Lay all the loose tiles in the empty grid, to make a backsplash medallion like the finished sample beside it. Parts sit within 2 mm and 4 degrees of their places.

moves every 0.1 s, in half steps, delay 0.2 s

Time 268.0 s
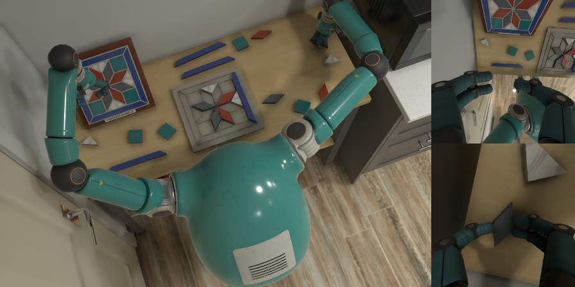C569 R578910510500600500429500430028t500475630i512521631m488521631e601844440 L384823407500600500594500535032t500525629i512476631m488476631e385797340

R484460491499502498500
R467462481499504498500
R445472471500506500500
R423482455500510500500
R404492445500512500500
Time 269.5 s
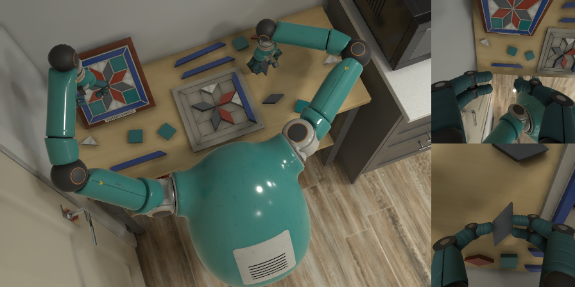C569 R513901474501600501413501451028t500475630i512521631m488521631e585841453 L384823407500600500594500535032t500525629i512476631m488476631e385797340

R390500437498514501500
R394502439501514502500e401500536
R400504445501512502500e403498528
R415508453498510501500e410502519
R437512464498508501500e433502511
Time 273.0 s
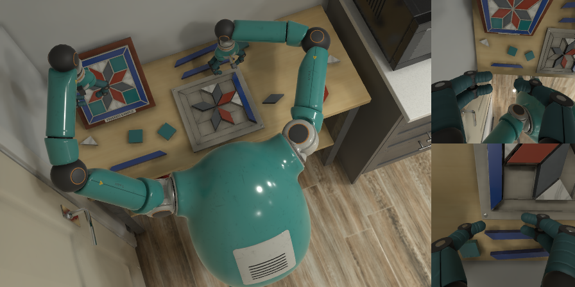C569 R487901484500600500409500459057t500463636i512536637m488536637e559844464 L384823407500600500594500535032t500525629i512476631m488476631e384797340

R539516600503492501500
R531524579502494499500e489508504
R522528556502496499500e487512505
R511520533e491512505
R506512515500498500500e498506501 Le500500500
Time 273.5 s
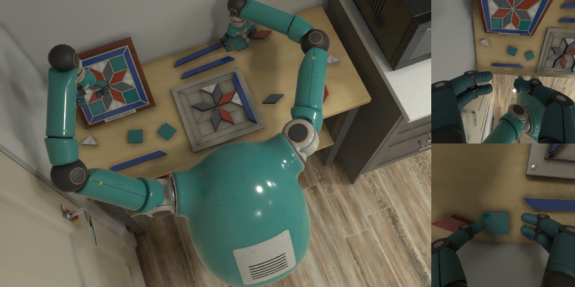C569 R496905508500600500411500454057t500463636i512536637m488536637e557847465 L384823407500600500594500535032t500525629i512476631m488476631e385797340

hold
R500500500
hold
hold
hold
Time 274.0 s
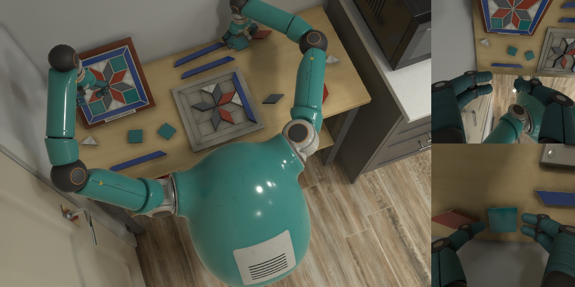C569 R497907510500600500412500453057t500463636i512536637m488536637e557848465 L384823407500600500594500535032t500525629i512476631m488476631e385797340

hold
R501512502t500505494i500495494m500495494
R499524503t500505493
R498522501500502500500i500495495
Ri500496498m500496498
R499502498i500496499m500496499
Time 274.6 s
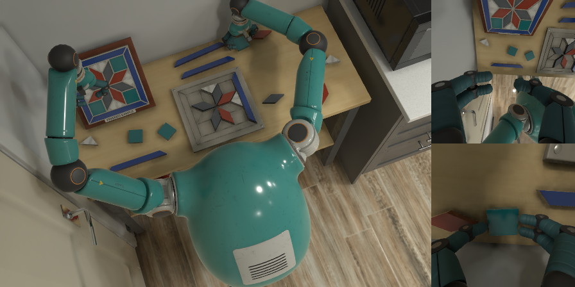C569 R497910510500600500411500454047t500467630i512531631m488531631e557850465 L384823407500600500594500535032t500525629i512476631m488476631e385797340

Rt500501501i500495500m500495500
R497500499t500502501i500495500m500495500
Rt500499502i500498500m500495500
Rt500501500m500499499
R500502500t500504499i500499499m500499499
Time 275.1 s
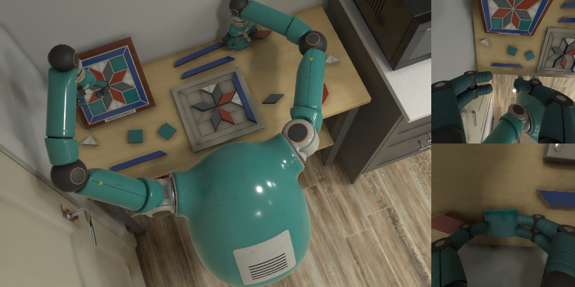C569 R497911510500600500411500454043t500467630i512527631m488527631e557850465 L384823407500600500594500535032t500525629i512476631m488476631e385797340

Ri500498499
R500496500t500504498m500498499
R500488500i500497499
R499472498
R498462492
R493462474500502500500
R488468454500504500500
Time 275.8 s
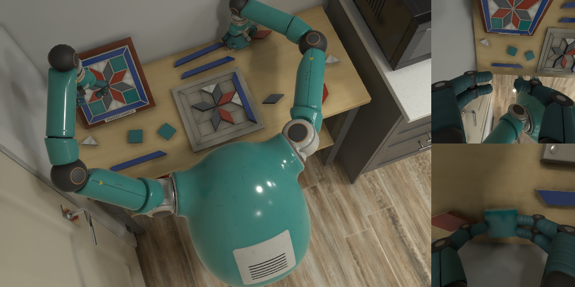C569 R496907509500600500411500454043t500467630i512527631m488527631e557848465 L384823407500600500594500535032t500525629i512476631m488476631e385797340

R478478426500506500500
R471488402500506500500e519480492
R468494387499508498500
R467498381497510499500
R467502386498510501500
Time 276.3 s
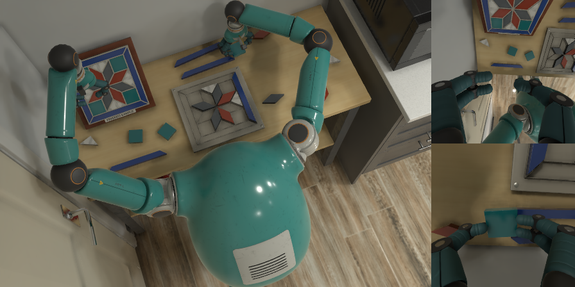C569 R491901491500600501409500458043t500467630i512527631m488527631e561843464 L384823407500600500594500535032t500525629i512476631m488476631e385797340

R470506395498508501500
R477510417498506501500
R483510439497504499500e486498503
R490508465e488498502
R496504484500502500500e496496500
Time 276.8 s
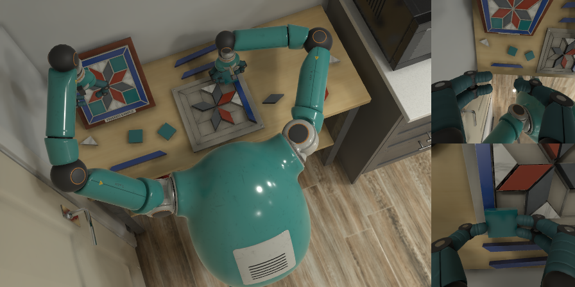C569 R484902464500600501406500465043t500467630i512527631m488527631e559843464 L384823407500600500594500535032t500525629i512476631m488476631e384797340

R498502496
hold
R500500500
hold
R500500500
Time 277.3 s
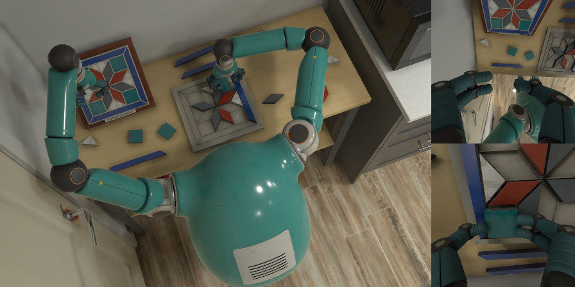C569 R483903461500600500406500466043t500467630i512527631m488527631e558843464 L384823407500600500594500535032t500525629i512476631m488476631e385797340

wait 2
R497510499
R497520499
R500520500
R500512500
R500506500
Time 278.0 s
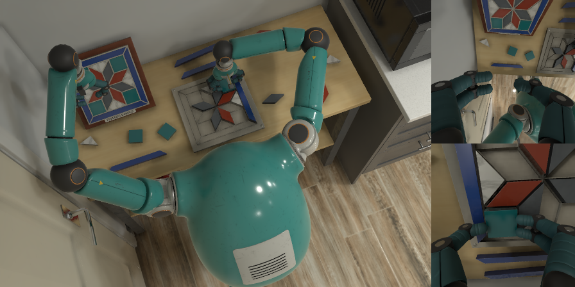C569 R483906461500600500406500466043t500467630i512527631m488527631e557844464 L384823407500600500594500535032t500525629i512476631m488476631e384797340

hold
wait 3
R500498500t500502499i500499500m500499500
R500492500t500500499i500499500m500499500
R501478502500502500500t500498502i500502500m500502500
R506466506500506500500t500497504i500503500m500503500
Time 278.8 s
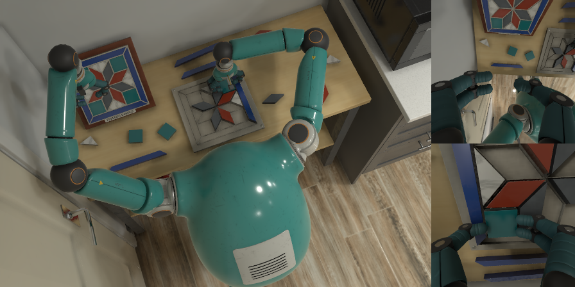C569 R483907461500600500406500466043t500467630i512527631m488527631e557844464 L384823407500600500594500535032t500525629i512476631m488476631e384797340

R516464521500514500500t500494509i500511508m500511508
R527468542500524500500t500484514i500514515m500514515
R543482566499538498500t500488512i500512513m500512513
R558494585499552498500t500493507
R567500598500560500500t500498502i500506503m500506503e544496485
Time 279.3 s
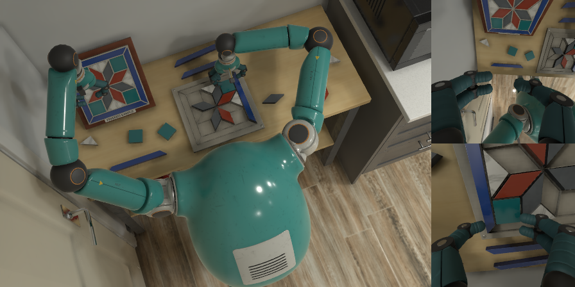C569 R487899467500600500402500479067t500456642i512540642m488540641e563841463 L384823407500600500594500535032t500525629i512476631m488476631e384797340

R571500605502562499500t500499500
R572500607502564499500t500501499
R571504605502564499500t500500499
R568508600502560499500
R562516589502554499500
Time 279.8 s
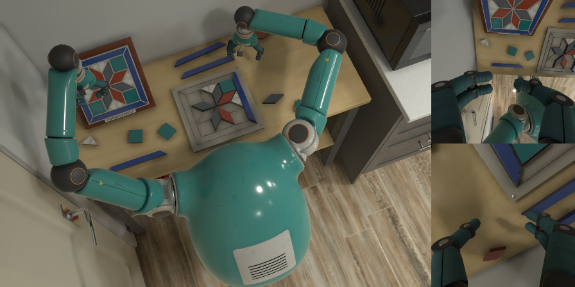C569 R505898494500600500406500535078t500452646i512547647m488547646e572842460 L384823407500600500594500535032t500525629i512476631m488476631e385797340

R548524572502542499500e495506503
R535528552500530500500
R519520531502518499500
R509514513502510499500
R502506504
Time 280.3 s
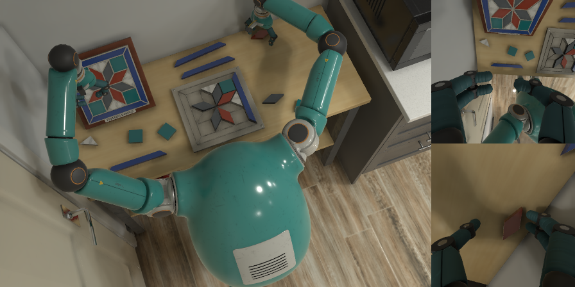C569 R518904514500600499428500569079t500451645i512547647m488547646e571845461 L384823407500600500594500535032t500525629i512476631m488476631e385797340

hold
hold
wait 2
R501504502500504500500
R502510504500508500500
R502514504
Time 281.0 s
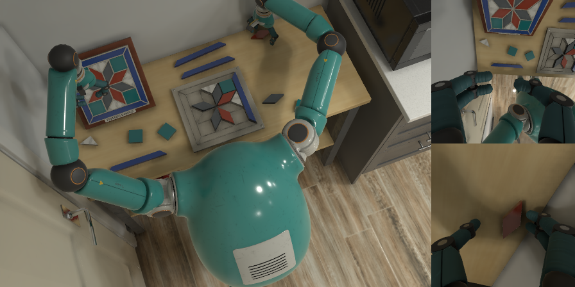C569 R519905515500600500430500571079t500451645i512547647m488547646e571845461 L384823407500600500594500535032t500525629i512476631m488476631e385797340

R501514502500502500500
R500510500
R501506497
R505502493
R512500489
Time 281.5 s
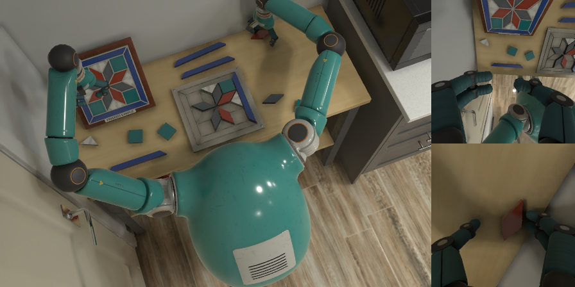C569 R519908515500600500432500573079t500451645i512547647m488547646e571846461 L384823407500600500594500535032t500525629i512476631m488476631e385797340

R518500483
R518500479
R517500481
R514500483
R509500491
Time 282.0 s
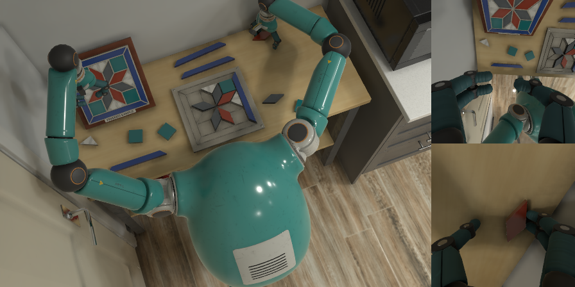C569 R523908511500600500432500573079t500451645i512548647m488548646e576846459 L384823407500600500594500535032t500525629i512476631m488476631e385797340

hold
R495500507
R491500512
R491500509
hold
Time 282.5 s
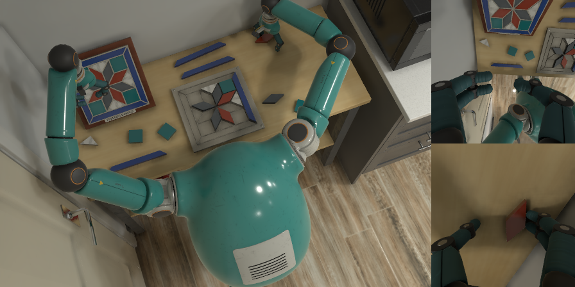C569 R524908511500600500432500573079t500451645i512548647m488548646e576846459 L384823407500600500594500535032t500525629i512476631m488476631e385797340

hold
hold
R498500501t500508495i500491493m500491493
R496500502t500512490i500488489m500488489
R494500506t500512488i500486485m500486485
R492500507t500511491i500495496m500494496
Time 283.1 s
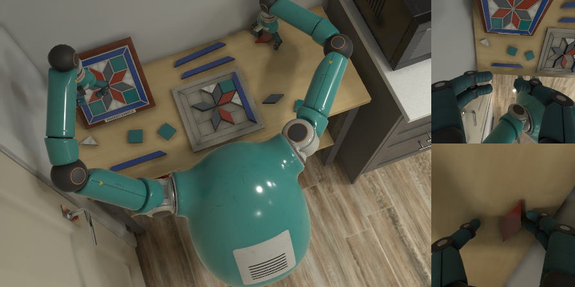C569 R523908511500600500432500573070t500455643i512542644m488542643e576846459 L384823407500600500594500535032t500525629i512476631m488476631e385797340

R490500508t500504500i500500502m500500502
R490502508t500497503i500498497m500498497
R492504507t500500498
R494504506t500500494i500497494
R497504504t500503494i500498498m500498498
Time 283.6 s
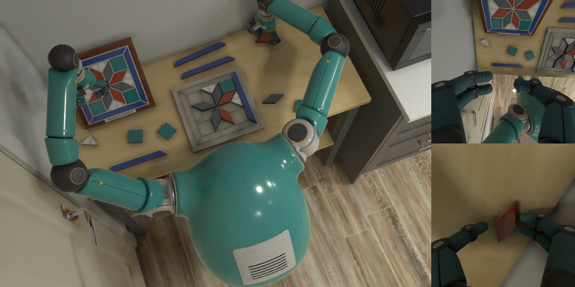C569 R521908513500600500432500573051t500465636i512533635m488533634e573847460 L384823407500600500594500535032t500525629i512476631m488476631e385797340

R498502501t500503497
hold
Rt500499502i500498499m500498499
Rt500501501i500497499m500497499
Rt500501500i500500499m500499500
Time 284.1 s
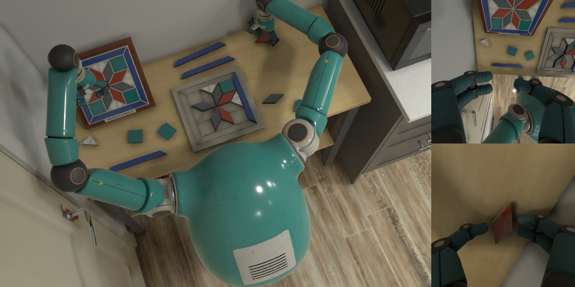C569 R520909514500600500432500573044t500468630i512529630m488529630e572847461 L384823407500600500594500535032t500525629i512476631m488476631e385797340

Ri500501501m500501501
Rt500501499i500501501
Rm500501500
hold
R500502500t500505500i500496500m500495500
R503508501t500506500i500495500m500495500
R505512502500498500500i500495500m500495500
R505510502i500495500m500495500
R501504502t500502500i500495500m500495500
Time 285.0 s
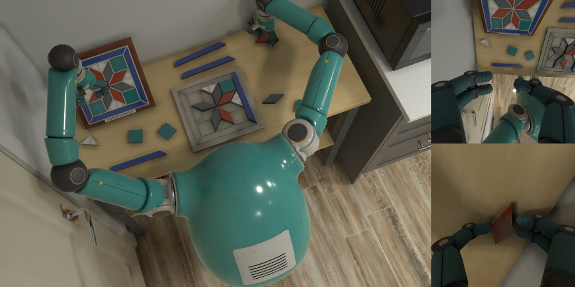C569 R520910514500600500432500573035t500474630i512526631m488526631e572848461 L384823407500600500594500535032t500525629i512476631m488476631e385797340

Ri500495500m500495500
R496500502t500498500i500495500m500498500
Rt500500499i500499499m500499499
Rt500503498i500499499m500499499
Rm500498499
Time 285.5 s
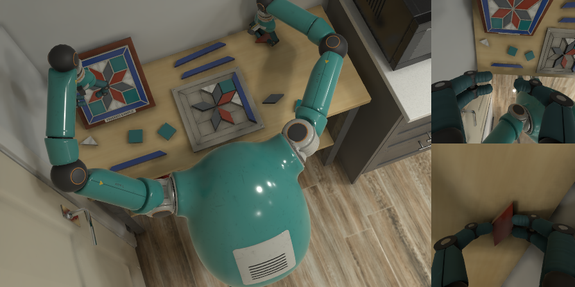C569 R520911514500600500431500573029t500474630i512520631m488521631e572848461 L384823407500600500594500535032t500525629i512476631m488476631e385797340

Rt500505498i500498499m500497499
hold
R500494500t500504499
R500486500
R497472499
R493462492500504500500
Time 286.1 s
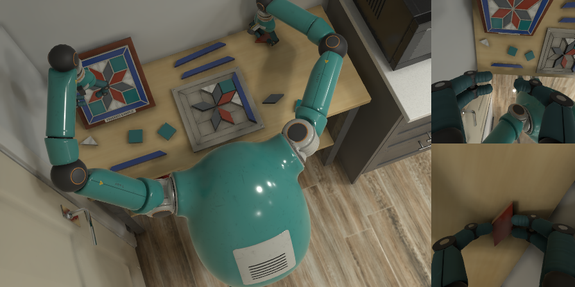C569 R520910514500600500431500573028t500475630i512520630m488521630e572847461 L384823407500600500594500535032t500525629i512476631m488476631e385797340

R481460478500512500500e498474496
R466466462500522500500
R443478438498534501500
R425488418497544499500
R416494405499550498500
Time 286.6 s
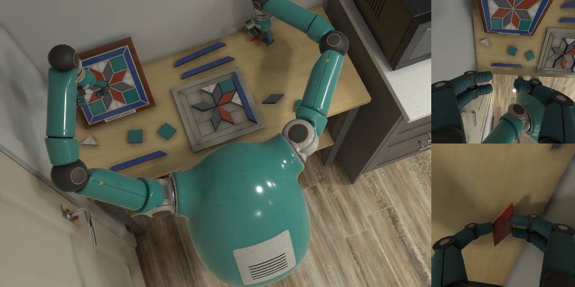C569 R513901506500600500444500583028t500475630i512520630m488521630e572842460 L384823407500600500594500535032t500525629i512476631m488476631e385797340

R410498399500556500500
R408498398498558501500e458486511
R408500398497558499500e443480513
R407500396499556498500
R409502397499556498500
